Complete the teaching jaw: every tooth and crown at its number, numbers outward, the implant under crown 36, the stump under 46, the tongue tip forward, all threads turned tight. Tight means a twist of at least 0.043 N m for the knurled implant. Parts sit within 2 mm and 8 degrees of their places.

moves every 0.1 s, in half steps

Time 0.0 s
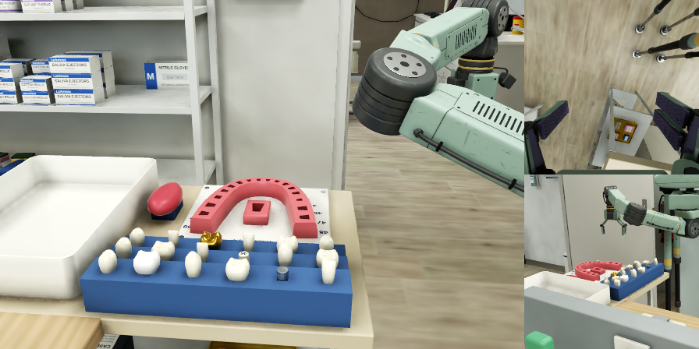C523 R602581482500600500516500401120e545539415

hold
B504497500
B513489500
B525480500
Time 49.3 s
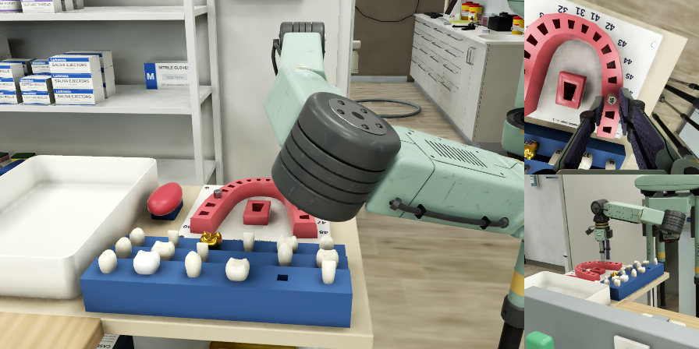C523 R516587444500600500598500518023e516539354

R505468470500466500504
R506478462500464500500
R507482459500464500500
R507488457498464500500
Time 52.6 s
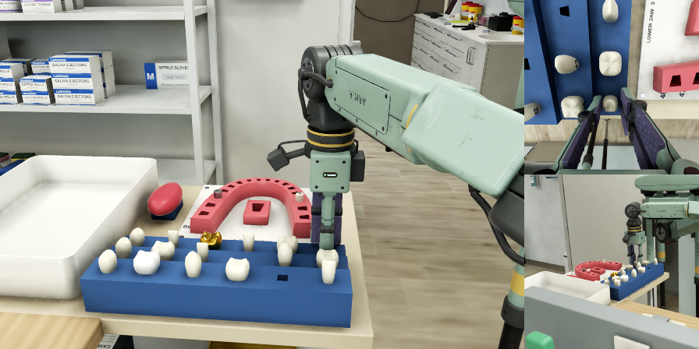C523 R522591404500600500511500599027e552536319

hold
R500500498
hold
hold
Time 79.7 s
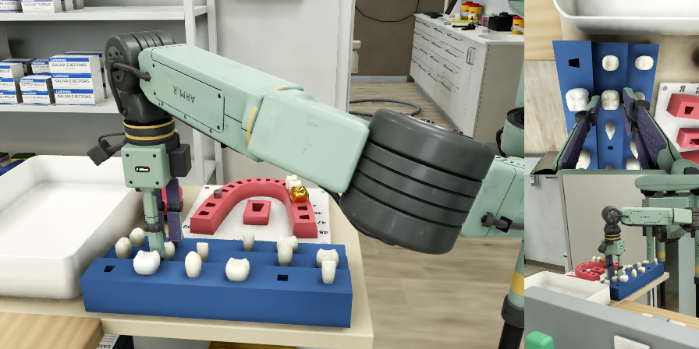C523 R464586398500600500511500599033e529538337

R500504504
R502508500
R502512500
R500512502500500500487
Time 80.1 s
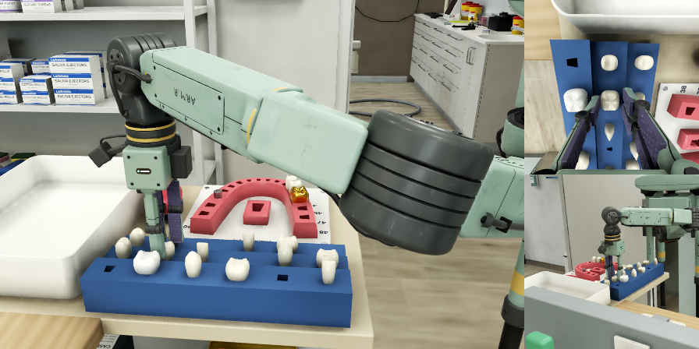C523 R464587398500600500511500599034e529539336

R498508502
R498506500
R500504502
R500502500
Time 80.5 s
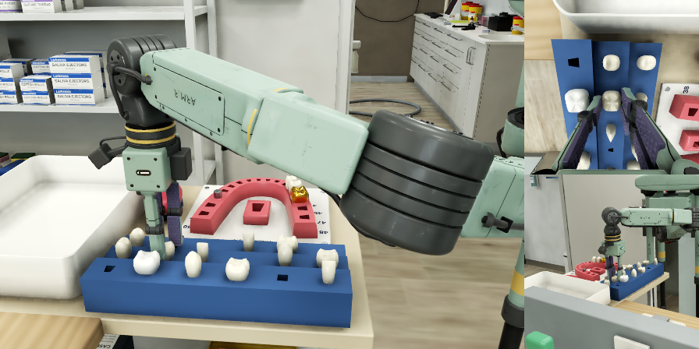C523 R464587397500600499511501599028e529539336

R498500500
hold
R500500502
hold
R500496502
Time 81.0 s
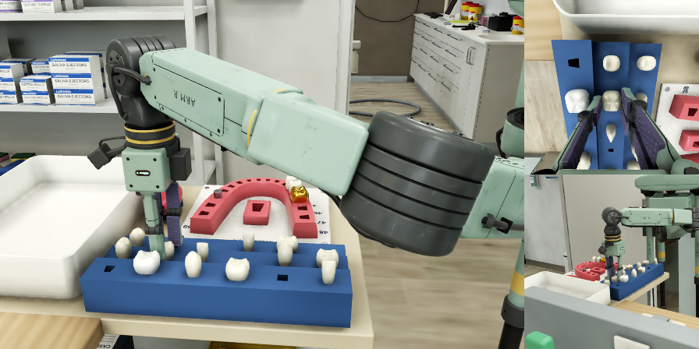C523 R463587397500600500511500599028e529539336

R500478502
R502456502500502500500
R504438502500510500500
R505428505500518500500
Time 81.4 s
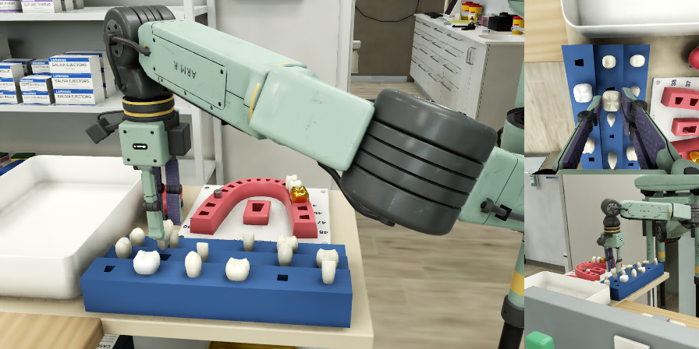C523 R464577398500600500516500599028e529535338

R519434512500528500500
R533444524500534500500
R544460533500536500500
R552472538500536498500
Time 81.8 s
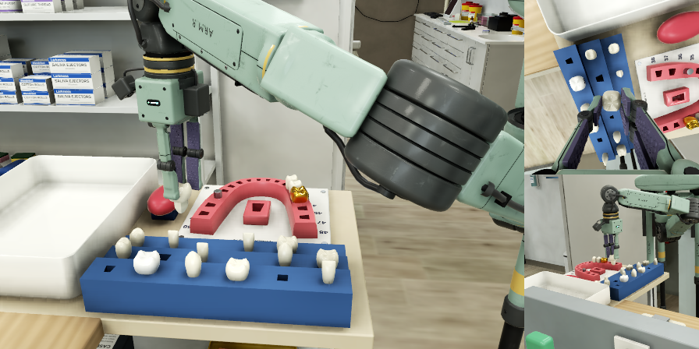C523 R472566403499600500540500592028e531531340

R556484541500536498500
R558492541500534500500e498504502
R559498543500536500500
R557500543500536498500
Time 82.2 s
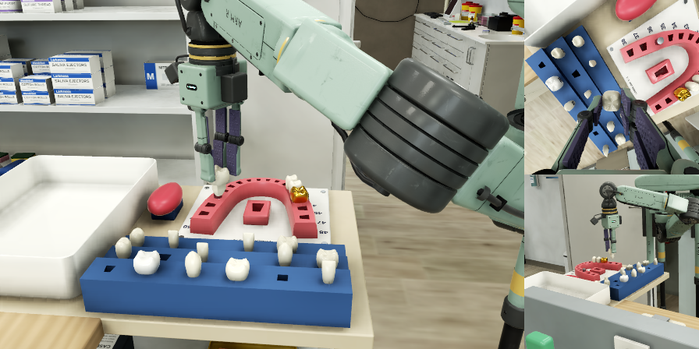C523 R485564413499600500564501577028e531531340

R555502543500534498500
R557506543500534498500
R558510541500536498500
R556512541500536498500
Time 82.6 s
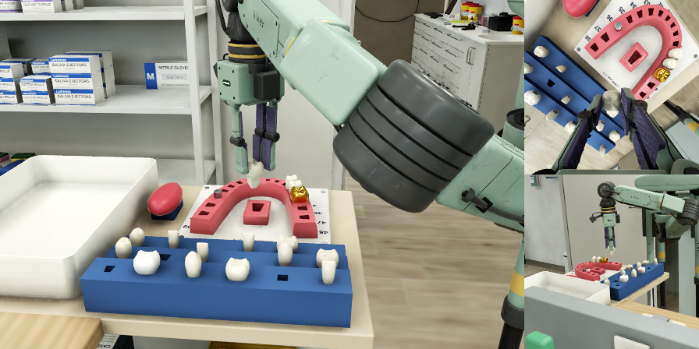C523 R496565421500600500580501560028e529531341

R555516543500536498500
R556518541500534500500
R554522539502534500500
R554528539502536498500
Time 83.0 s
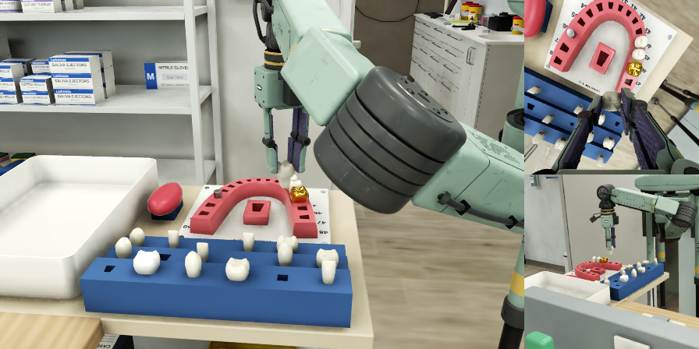C523 R509570431499600500594501533028e525533345

R544536533500534498500
R537544528500534500500
R522544517500532500500
R509536507500524498500
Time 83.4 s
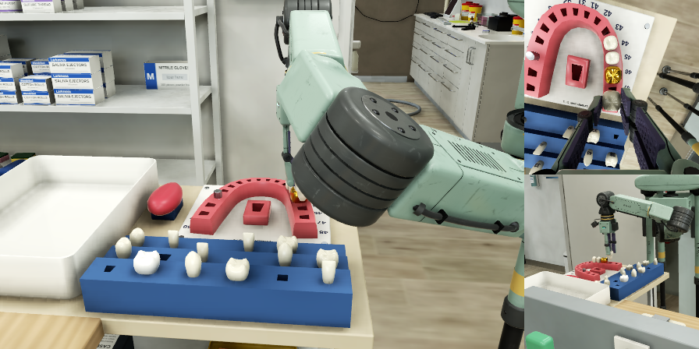C523 R516579436500600500600500509028e521538348

R504520502500514498500
R500506500
hold
hold
R498512500
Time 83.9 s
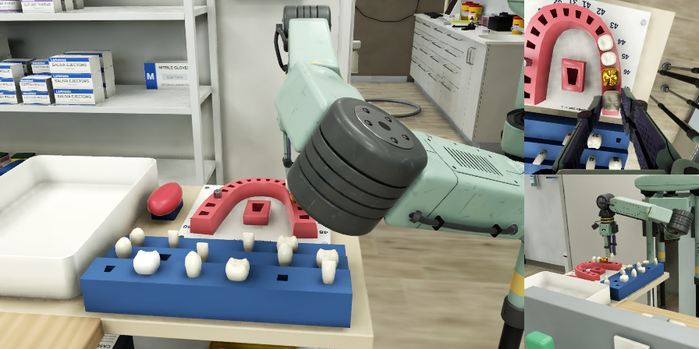C523 R516581436500600500600500505028e520540348

R498524500
R500528498
R500526500
R500520500
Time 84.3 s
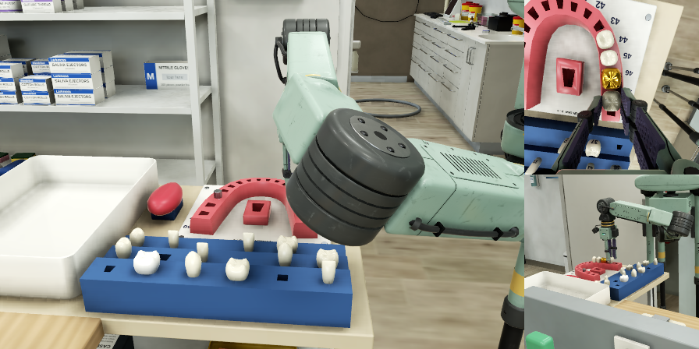C523 R516586436500600500600500505028e519543347

R500512500
hold
R500504500
hold
hold
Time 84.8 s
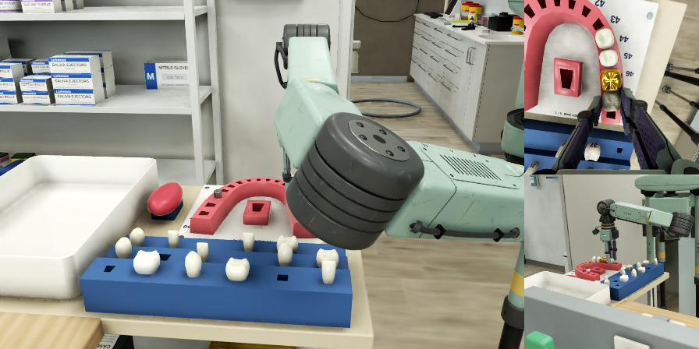C523 R516588436500600500600500505028e519543347

R498504500500500500510
R498504500500500500509
hold
R500500500
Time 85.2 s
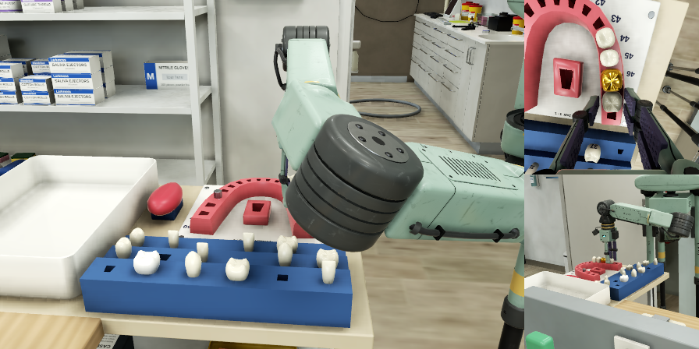C523 R516588436500600500600500505038e519544347

hold
hold
hold
hold
R500480498500490500500
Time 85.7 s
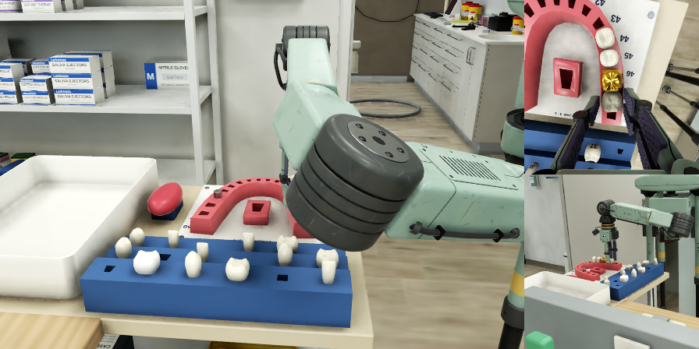C523 R516588436500600500600500506037e519544347

R498460496500478500500
R494450485500470500500
R487450472500466500500e522476480
R483458460500466500500
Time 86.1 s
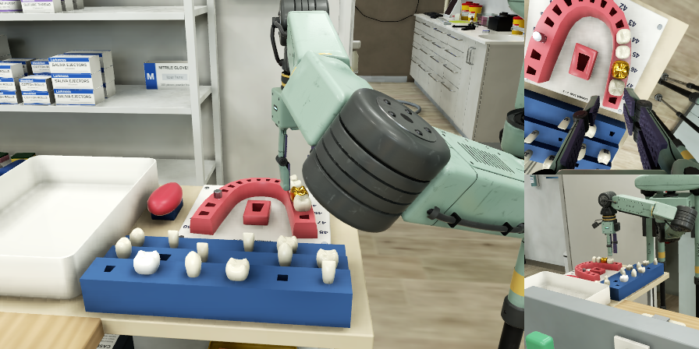C523 R514577431500600500596500529037e523538345

R480468451500466500500
R476480449500466500500
R474486447500466500500
R474490443500466500500
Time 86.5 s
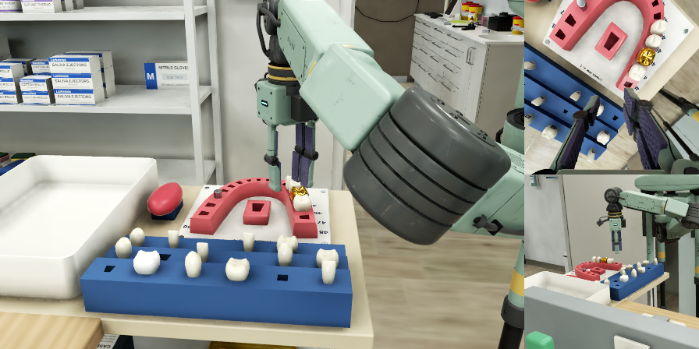C523 R509573420500600501585500552037e530536336

R474492443498466500500
R474496443498466500500
R474500445500466500500
R473502442500466500500
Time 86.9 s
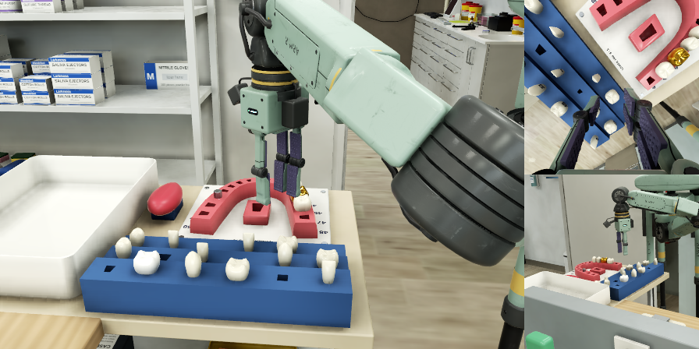C523 R503572407500600500569500573037e538536329

R474502443500466500500
R474504443500466500500
R473506442498464500500
R474508443498466500500
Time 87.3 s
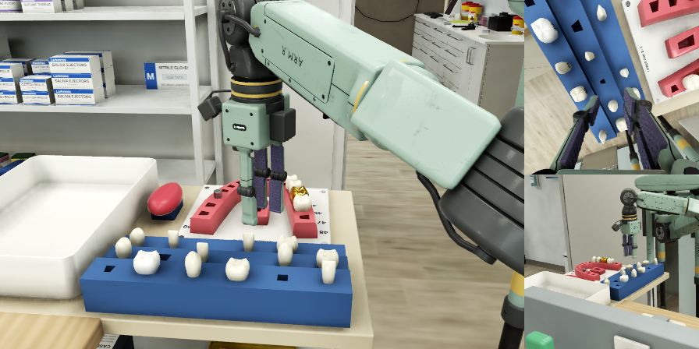C523 R497573395500600500547500588037e545536323

R474510443500466500500
R474516443500466500500
R478520449498466502500
R482524462498466502500
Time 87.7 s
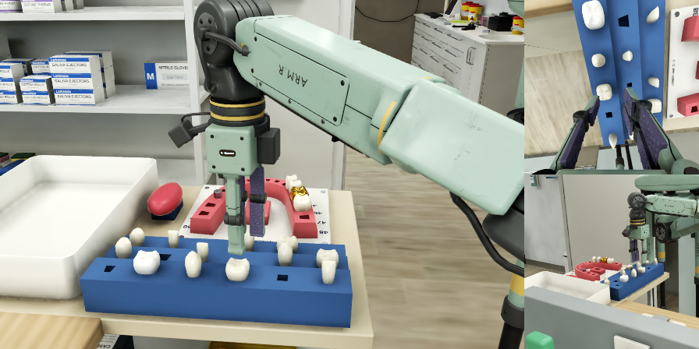C523 R493576384500600500526500597037e551537319

R489526477500468500500
R495518489500480500500
hold
R500500500
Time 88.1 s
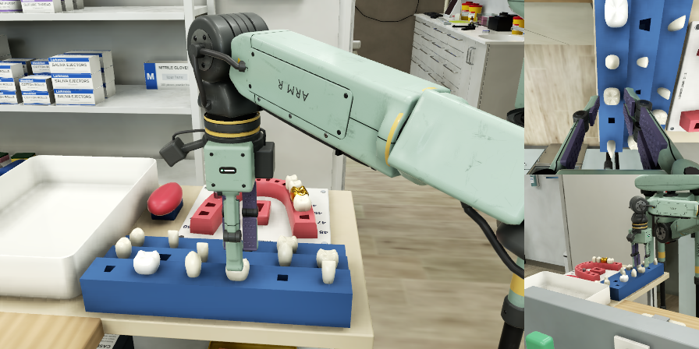C523 R491580381500600500511500599037e553537318

hold
R500502500
R500508502
R498516502
R498520502
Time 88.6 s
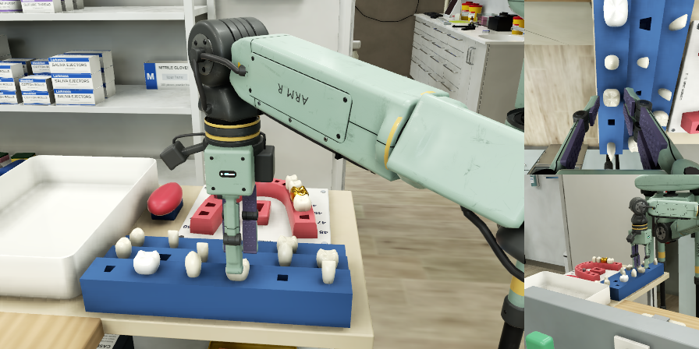C523 R491582381500600500511500599037e553538318

R500520500
R500516500
R500510500
hold
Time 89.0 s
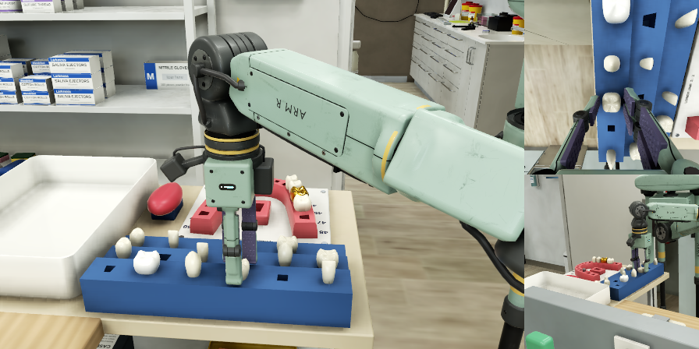C523 R491585381500600500511500599037e552540317

R500502500
R500500500500500500482
hold
R500500500
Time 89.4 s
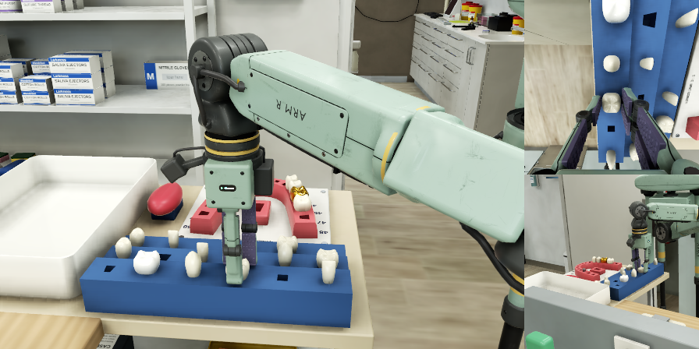C523 R491585381500600500511500599028e552540317

hold
hold
hold
R500500500500500500492
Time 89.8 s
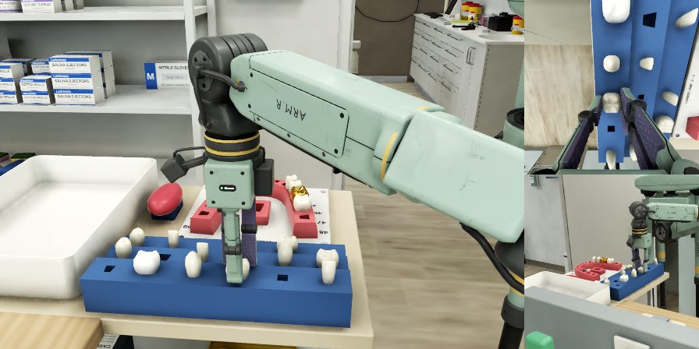C523 R491585381500600500511500599027e553540317

hold
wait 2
R500478500
R500456500500502500500e497488506
R502440502500510500500
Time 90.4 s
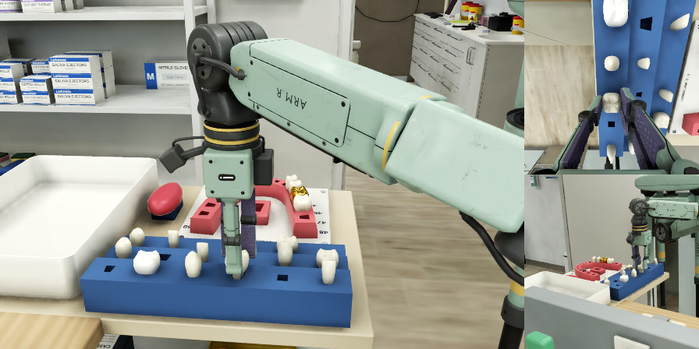C523 R491580381500600500511500599027e552538318

R503438506500520500500
R510448519500530500500
R517462530500534500500
R521476541500536500500
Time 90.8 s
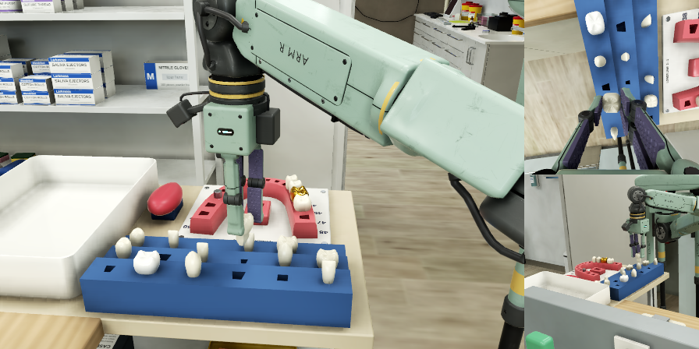C523 R493569385500600500531500595027e550535320

R525488547500538500500
R527496547500538498500
R527502547500536498500
R526504549500536500500
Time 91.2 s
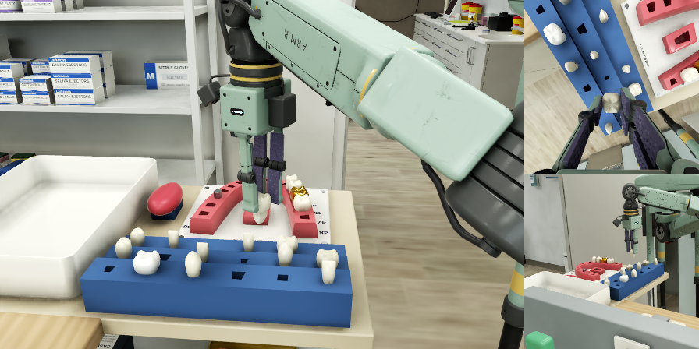C523 R498568394500600500554500584027e545535323

R527506547500536500500
R527510547500536500500
R525512547500536500500
R525512547500538498500
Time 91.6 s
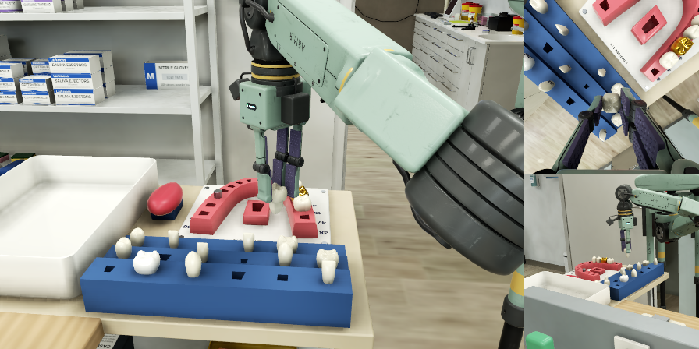C523 R504570406499600499577501564027e539536327

R527512547502538498500
R527514547502536500500
R525516545500536500500
R525518547500536500500
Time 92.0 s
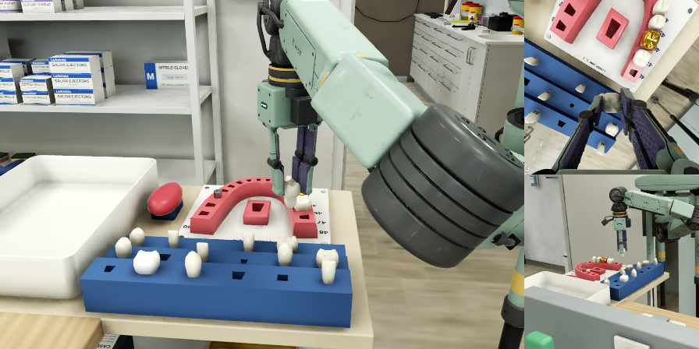C523 R510573416500600500592500539027e532538333

R525520545500536500500
R525524543500538500500
R522526539502536498500
R515530530502532498500e484508516
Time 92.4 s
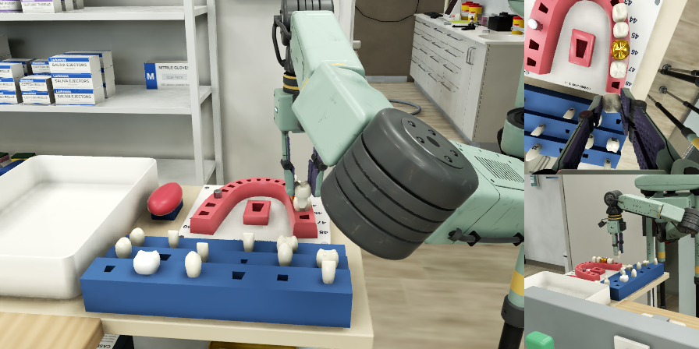C523 R515578426500600500599500512027e525541339

R508530517500526500500e499492506
R504518504500514500500e504494498
hold
R500500500
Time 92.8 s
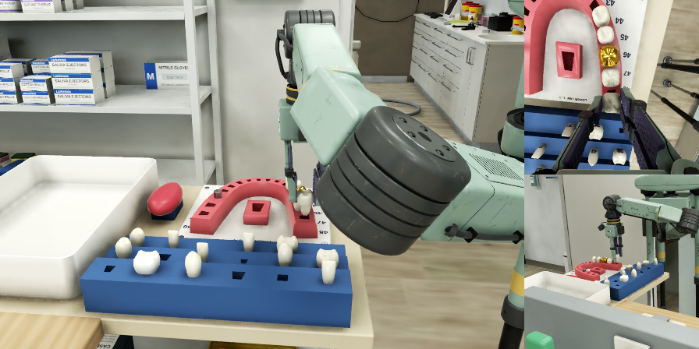C523 R517582428500600500600500500027e525540340

hold
hold
hold
R498512500
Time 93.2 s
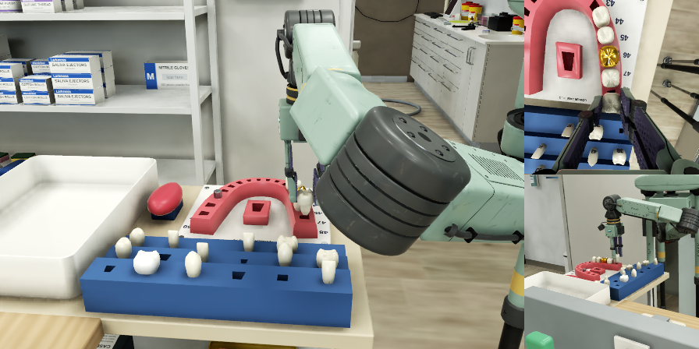C523 R517582428500600500600500500027e525540340

R498524500
R500528500
R500528500
R500520500
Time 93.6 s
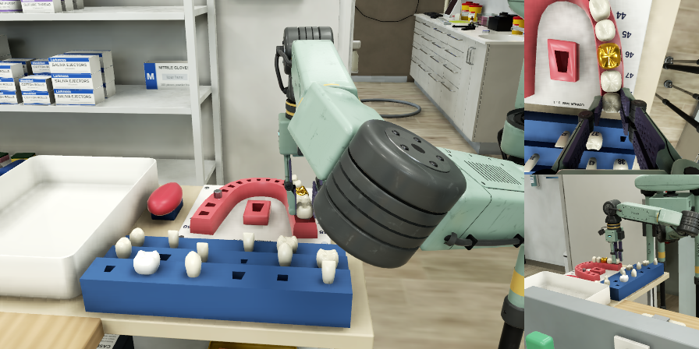C523 R516588428500600500600500500027e525543339

R500512500
hold
hold
R500504500500500500510
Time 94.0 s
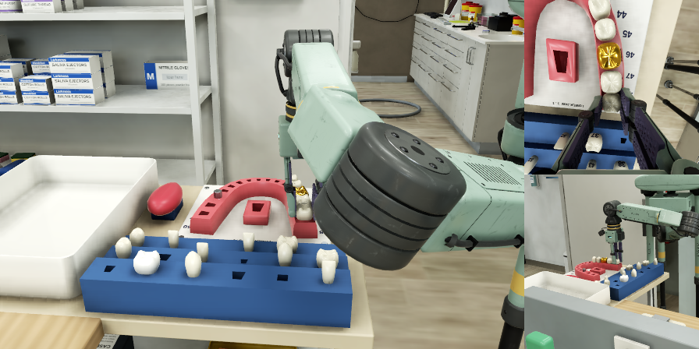C523 R516589428500600500600500500027e525543339

R500504500500500500509
hold
hold
hold
hold
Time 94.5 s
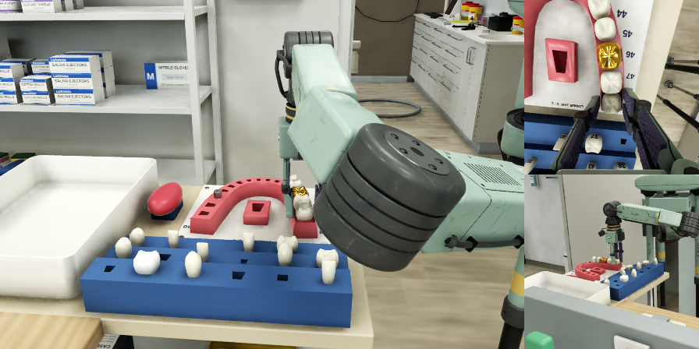C523 R516589428500600500600500500036e525543339

hold
hold
R500478500
R500458500500498500491
R498454496500488500500
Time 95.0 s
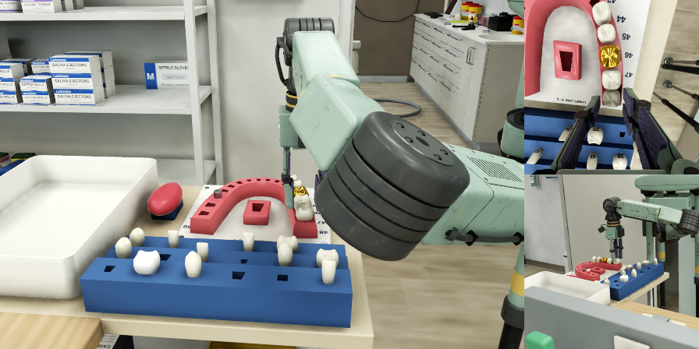C523 R516583428500600500600500502033e525541340

R497460490500476500500
R494468481500468500500
R493478475500466500500
R491486471500466500500
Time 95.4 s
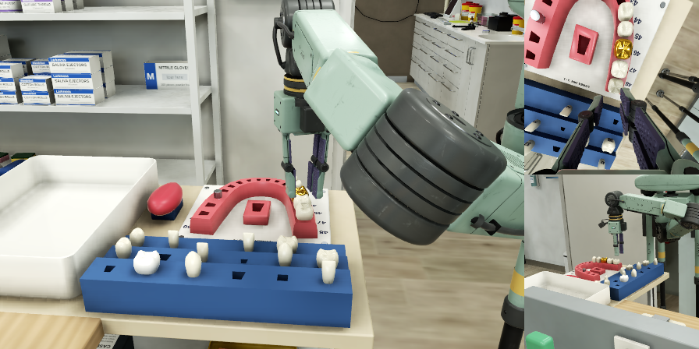C523 R515577423500600500597500525027e530536337

R490488467500464500500
R490490467500464500500
R490492467500466500500
R490494467498466500500
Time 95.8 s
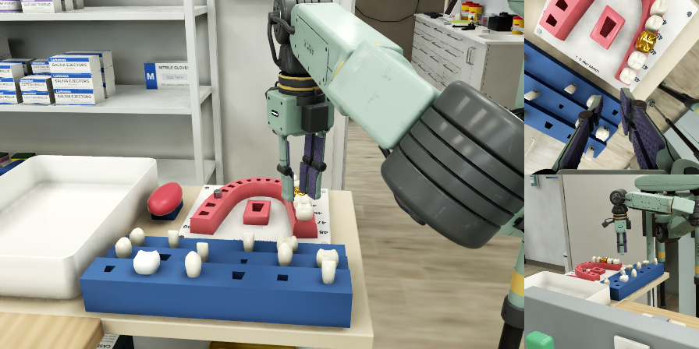C523 R513575417500600501588500547027e537534331

R488494464498464500500
R488496464500464500500
R490498465500464500500
R490498465500466500500
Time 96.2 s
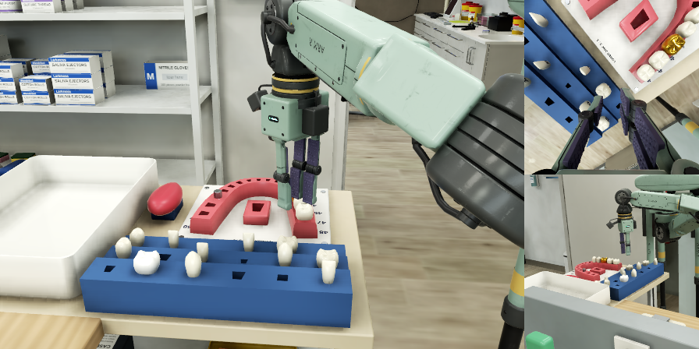C523 R511575409500600500572500569027e544531327

R490498465500466500500
R490500467500464500500
R490502467500464500500
R490504467500466500500
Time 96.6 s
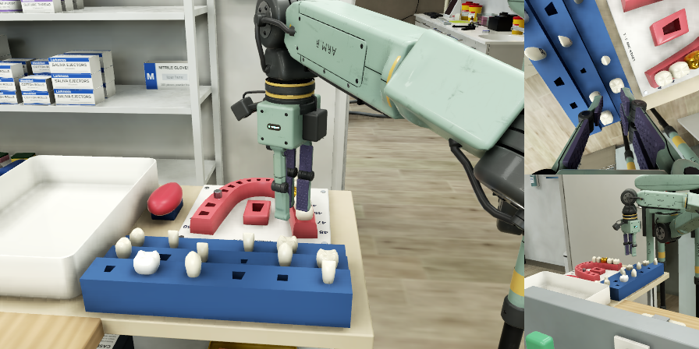C523 R508575401500600501548499588027e550530323

R490506465498466500500
R490508467498466500500e512514485
R490512469500464500500e502530482
R493522477500464500500e506522485
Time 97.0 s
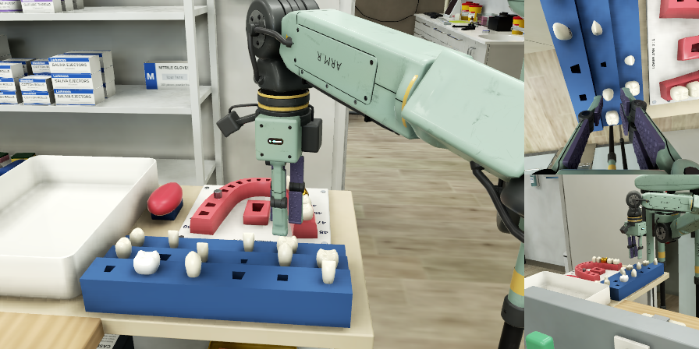C523 R506577393500600500523500597027e554533319

R496526485500468500500
R499516494500482500500
hold
R500500500
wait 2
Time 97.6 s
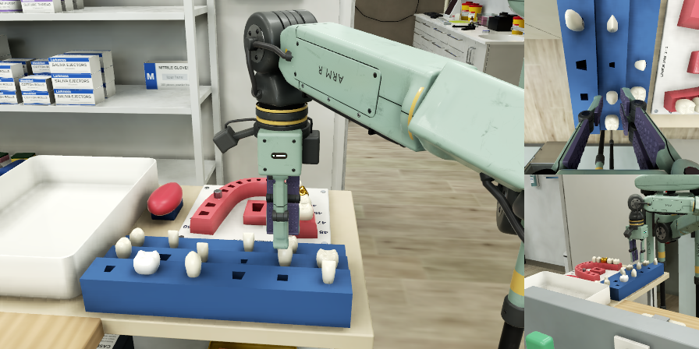C523 R506580392500600500511500599027e555533318

R498502502
R498508504
R500516504500498500500
R500524502
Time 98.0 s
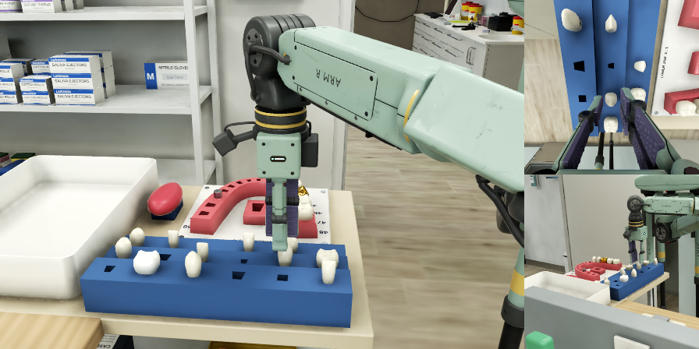C523 R505582393500600500511500599027e555534318

R500528500
R500530500
R500522500
R500514500
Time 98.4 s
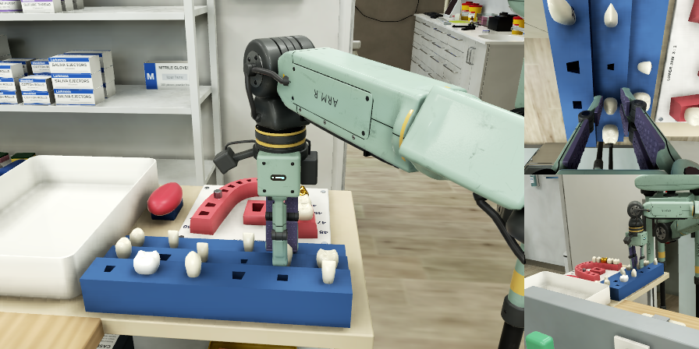C523 R505588393500600500511500599027e554536318

hold
hold
R500500500500500500487
hold
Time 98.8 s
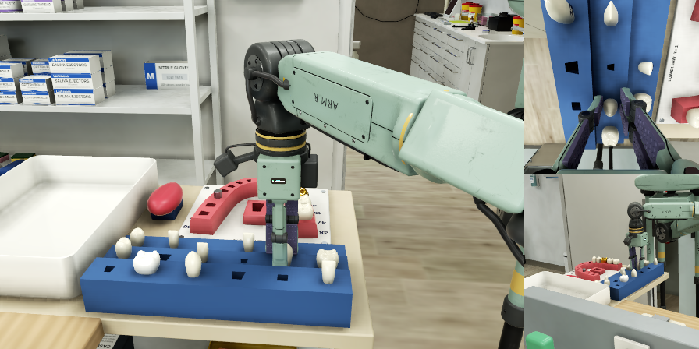C523 R505588393500600500511500599027e554536317

R500500498
hold
hold
R500500500500500500491
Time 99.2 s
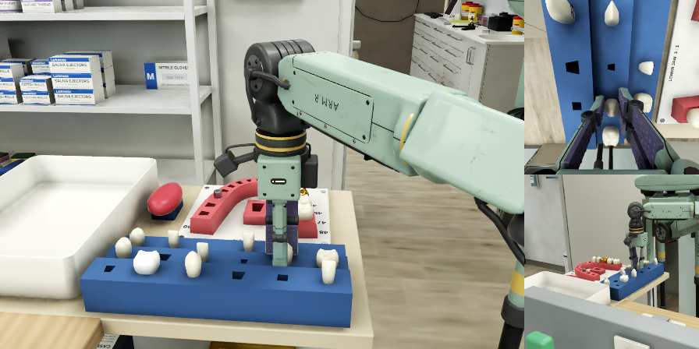C523 R505588393500600500511500599021e554536317

hold
hold
R500478500
R500454502500502500500
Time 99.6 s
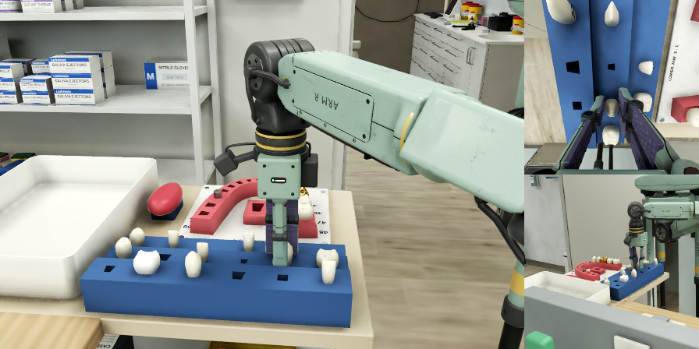C523 R505587393500600500511500599021e555536318

R500428504500506500500
R500418514500510500500
R503426545500518500500
R503446575498526500500
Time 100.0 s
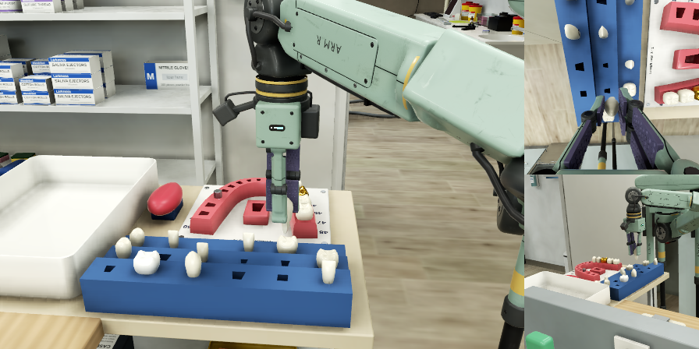C523 R506571397500600501519499598021e553529322

R503464595498528500500e425486560
R504480603500528500500e412508562
R506492603502528500500e422504567
R506496603502528500500e435490573
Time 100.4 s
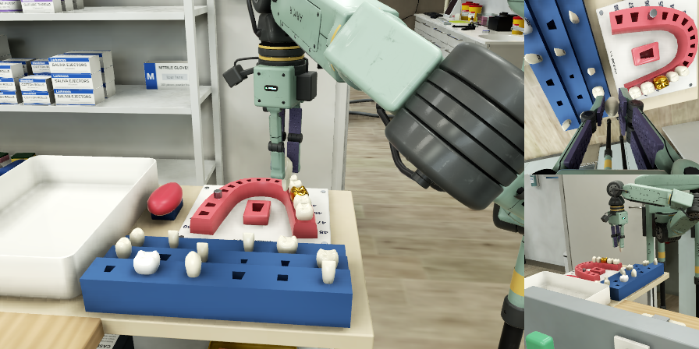C523 R507565418500600500539500592021e536527336

R506500603502528500500e441492578
R506506603502528500500e430516582
R505512599502526500500e434524583
R504516601502528500500e445514588
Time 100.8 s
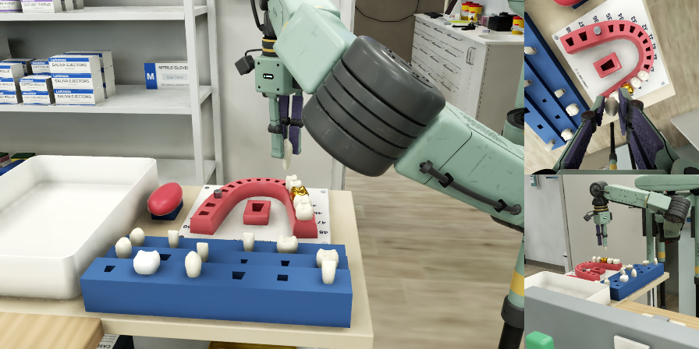C523 R508566441501600500557500582021e522528355

R505524599500528502500e458508586
R505532593502528502500
R504546571502528500500
R503556547502526500500
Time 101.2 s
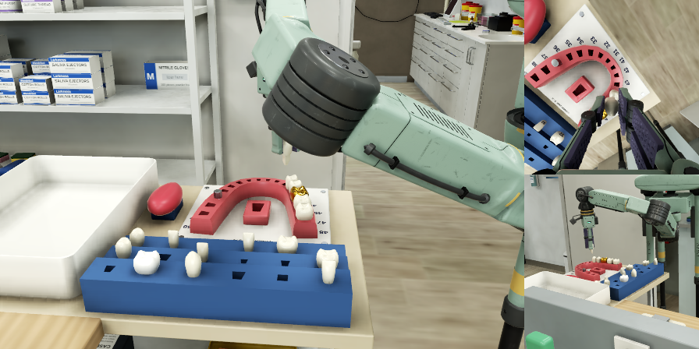C523 R509573460500600499574500568021e514531373

R499552524502518500500
R499540506
R500522498
hold
